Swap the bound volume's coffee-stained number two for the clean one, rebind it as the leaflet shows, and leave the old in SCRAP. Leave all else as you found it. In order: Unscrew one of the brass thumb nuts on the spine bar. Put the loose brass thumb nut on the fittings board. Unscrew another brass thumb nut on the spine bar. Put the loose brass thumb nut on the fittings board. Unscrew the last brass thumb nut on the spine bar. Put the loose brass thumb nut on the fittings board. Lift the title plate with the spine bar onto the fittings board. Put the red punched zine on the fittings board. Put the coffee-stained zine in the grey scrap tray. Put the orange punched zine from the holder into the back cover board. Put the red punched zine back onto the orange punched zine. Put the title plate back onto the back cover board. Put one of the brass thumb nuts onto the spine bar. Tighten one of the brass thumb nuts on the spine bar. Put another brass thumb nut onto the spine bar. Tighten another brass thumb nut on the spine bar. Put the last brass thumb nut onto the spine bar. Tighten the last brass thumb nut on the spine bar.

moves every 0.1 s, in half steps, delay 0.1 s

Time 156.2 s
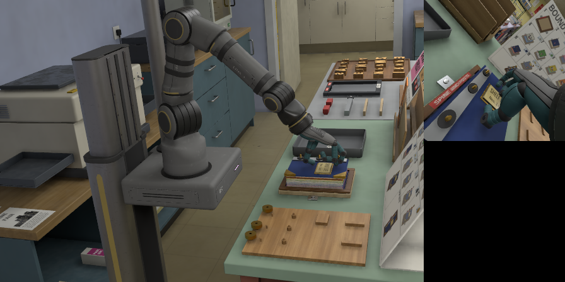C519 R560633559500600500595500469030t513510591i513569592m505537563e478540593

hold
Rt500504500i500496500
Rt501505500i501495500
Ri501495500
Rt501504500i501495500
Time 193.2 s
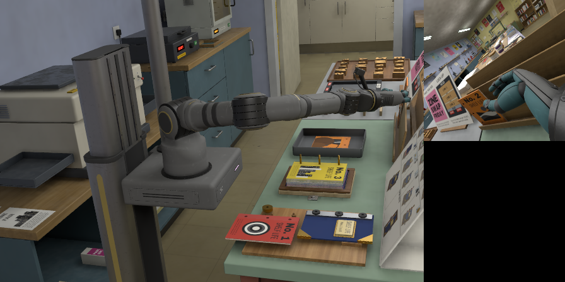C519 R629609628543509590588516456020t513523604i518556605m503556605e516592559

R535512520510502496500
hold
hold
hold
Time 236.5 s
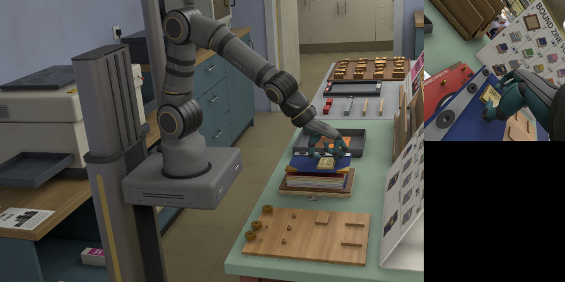C519 R561625551498600497595501469018t514517591i514559592m505538553e479540594

R502514548
hold
hold
hold
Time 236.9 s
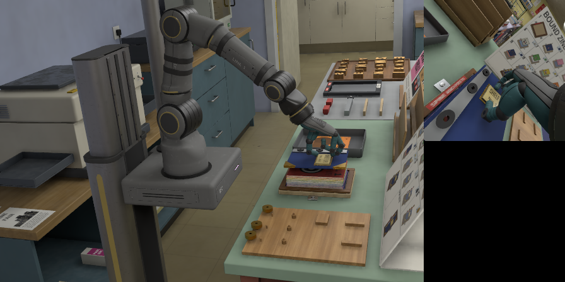C519 R561627559498600498595501469018t514517591i514559592m505538553e477539597

R500500500
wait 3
R500500498500500502500
R498502498
R498506498
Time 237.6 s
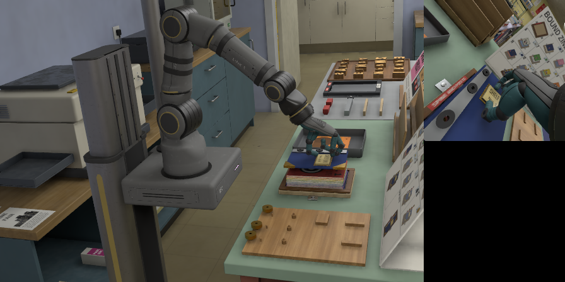C519 R561627559498600498595502469018t514517591i514559592m505538553e477539597

R500508498
R500508498
R500508498
hold
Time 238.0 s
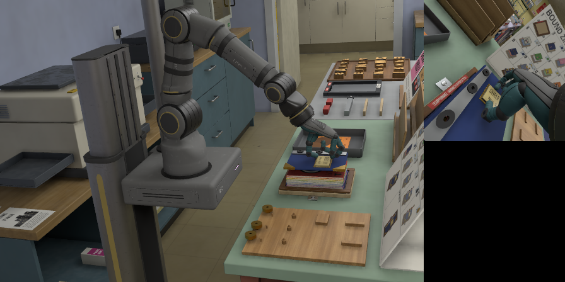C519 R561628559497600498595502469018t514517591i514559592m505538553e477539596

hold
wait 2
R502500498
R502502498
R502504498
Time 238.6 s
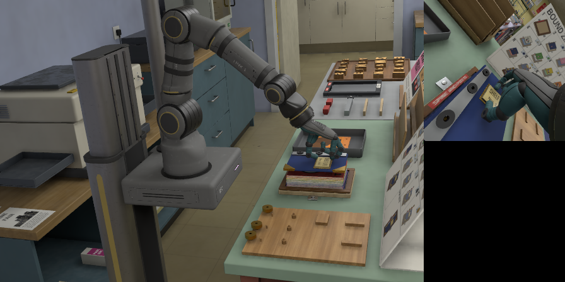C519 R560629559497600498595502469018t514517591i514559592m505538553e478540596

hold
R500506500
R500506500
hold
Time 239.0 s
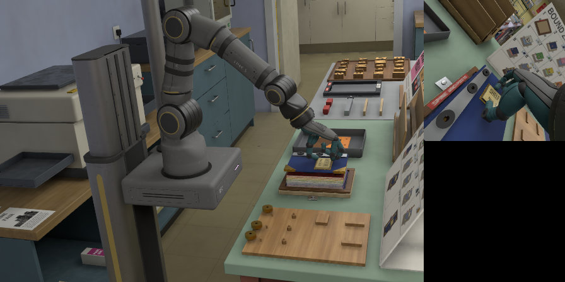C519 R561630559497600498595502469018t514517591i514559592m505538553e478540596

hold
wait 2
R500502498
R500506498
R500512498
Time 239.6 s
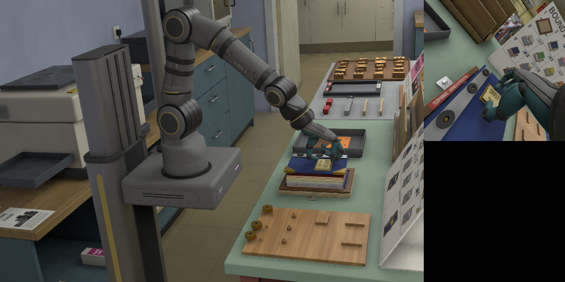C519 R561630559497600498595502469018t514517591i514559592m505538553e478540596

R500514498
hold
hold
hold
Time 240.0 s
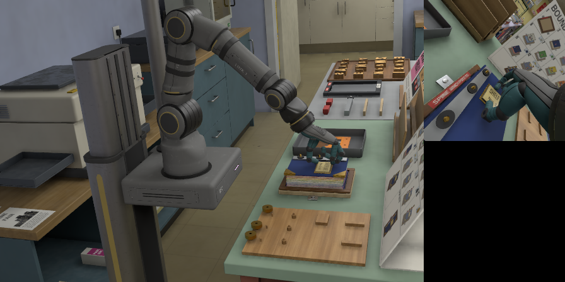C519 R561632559497600498595502469018t514517591i514559592m505538553e479540595

hold
hold
hold
R500500500t500505498i501494498
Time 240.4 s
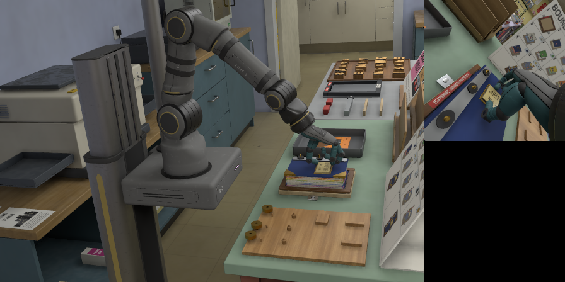C519 R561633559497600498595502469018t514517591i514559592m505538553e480540595

Rt500502499i500498499
Rt500499500i500501500
Rt500498500
Rt500497500i500502500
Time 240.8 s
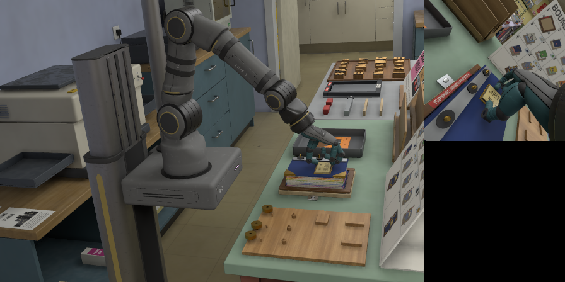C519 R561633559497600498595502469019t514517591i514559592m505538553e480540595

Rt499495500i499506500m500499503
Rt499491501i499511501m500499506
Rt499493501m500498506
Rm500499506
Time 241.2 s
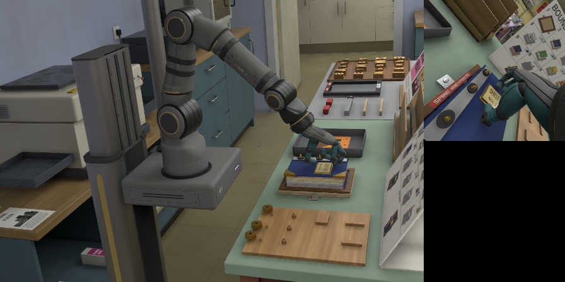C519 R561633559497600498595502469029t513510592i513567593m505537557e480540595

Rm500500504
hold
Rm500501502
R500498498m500500501
R500492498
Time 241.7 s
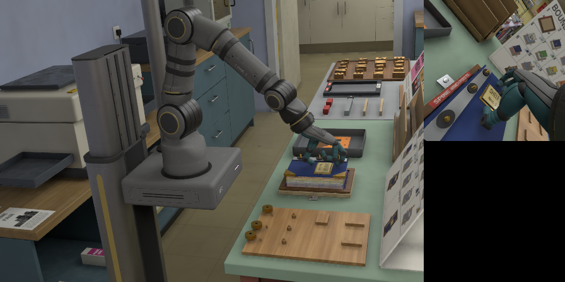C519 R561633559497600498595502469034t513508592i513571593m505537562e480540595

R500482498
R500468500
R502458502
R502456502
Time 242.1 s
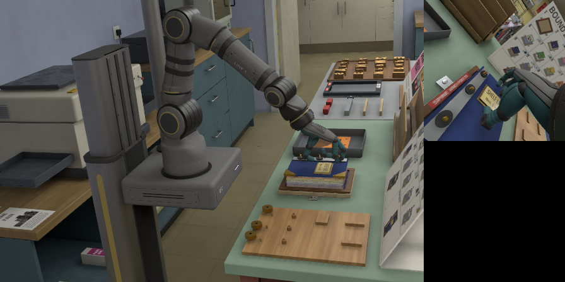C519 R561630559497600498595502469033t513508592i513571593m505536562e478540596

R500460502
hold
R500484500
hold
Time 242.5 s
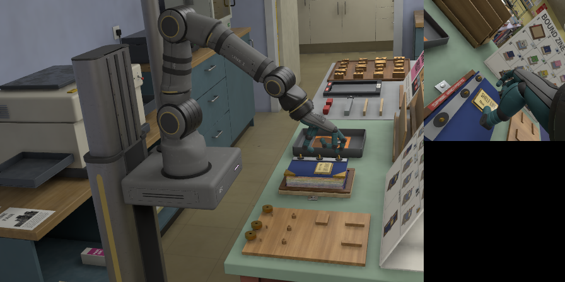C519 R561624559497600498595502469033t513508592i513571593m505536562e475539598

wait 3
Ri500501501
Rt501497506i499505507
Rt501491511i499511511
Rt502485510i500515509
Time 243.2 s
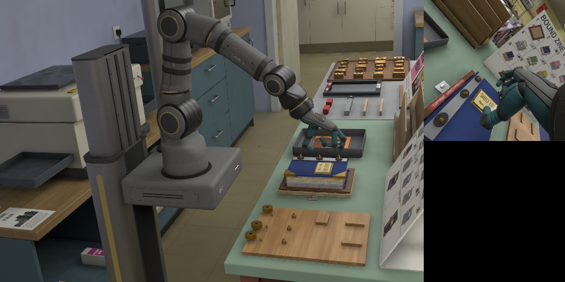C519 R561623559497600498595502469035t513507593i513573595m505536562e475539598

Rt502485505
Rt500491501i501506500
Rt498496500i501502500
hold
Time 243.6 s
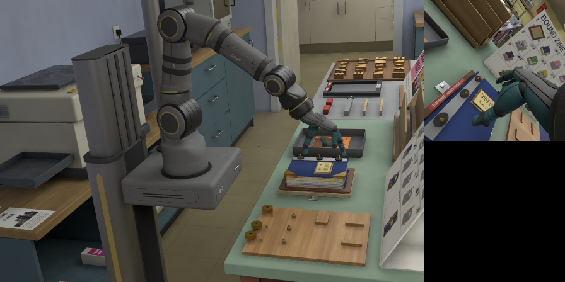C519 R561623559497600498595502469059t515491603i513588604m505536562e475539598

hold
hold
R505500474500496500500t500510501i500494501
R506500448500492500500t500515501i500489501
R488498413502484498500t500515501i500489501
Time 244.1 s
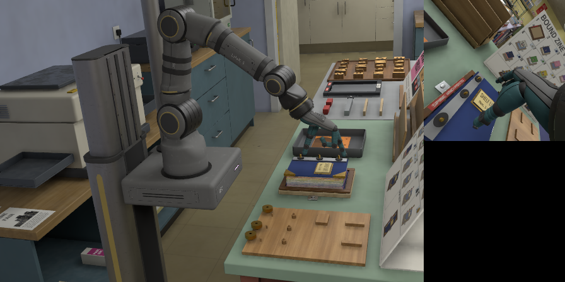C519 R561623559497600498595502469058t513492604i513588604m505536562e475539598

R460498394502478498500t500512500i500488500
R427496387502472496500t500502500i500496501
R405496392502470496500t500506500i500491501m500500499
R388502405502472496500t500503500i500496500m500500501
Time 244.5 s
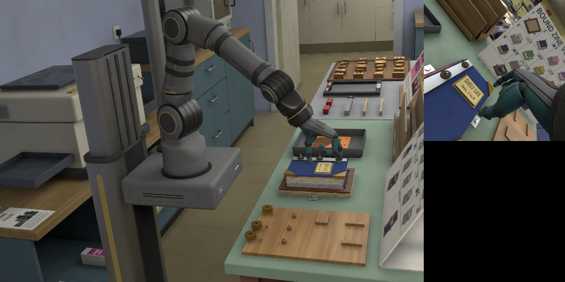C519 R556623545498600499598502479035t513507605i513574605m505536562e478540593

R383508421502474496500t500503500i500497500m500501500
R389520437502478496500t500507499i500495499m500500498
R398532452502480498500t500499500i499500500m500500499
R408546460500484500500t500504500i500495500
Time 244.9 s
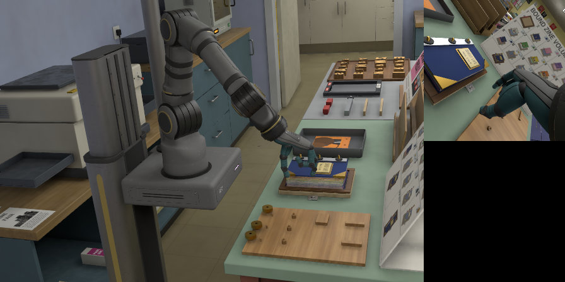C519 R539624531500600500600500493030t513511605i513569606m505537562e477540589

R415552466500488500500t500497500i500501500m500500501
R429550475500490502500i500501500m500500501
R445542482
R466528491500496502500
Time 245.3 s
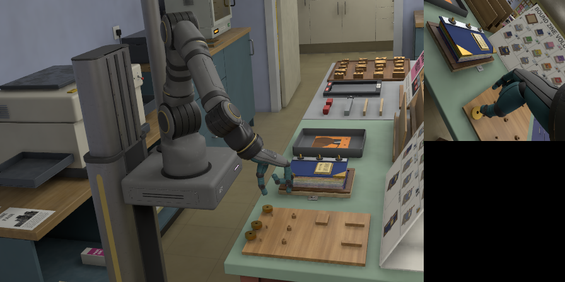C519 R525632526501600500600499501029t513511604i513568605m505537562e477542584

R482514495
hold
hold
hold
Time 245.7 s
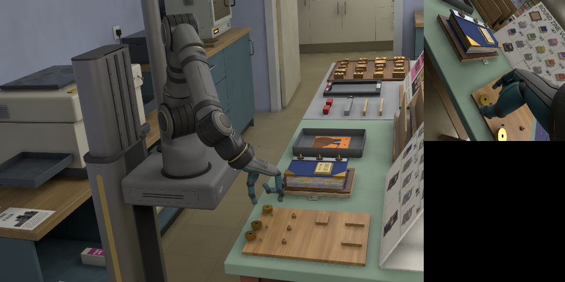C519 R520635524500600500600500503030t513510604i513569606m505537562e477542581

hold
R500508498t500506500i500495500
R498518498
R496526498i500495500
R498528500t500504500i500494500
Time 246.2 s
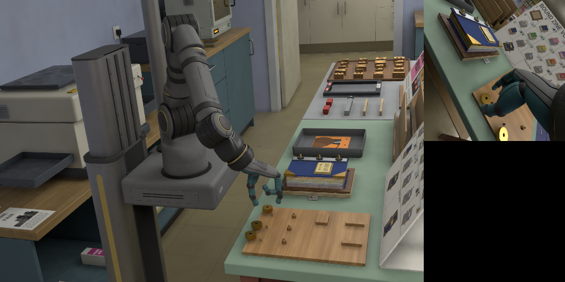C519 R520636524500600500600500503024t513514604i513565606m505537562e477543581

R500520500t500504500i500494500
R500512500i500494500
Rt500504500i500494500
Rt500504500i500494500
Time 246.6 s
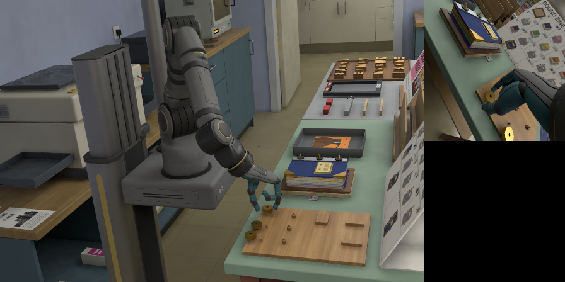C519 R520640524500600500600500503017t513518604i513558606m505537562e478543579

Rt500504500i500494500
Rt500504500i501493500
Rt500501500i500496499
Rt500507498i501492497m500500499
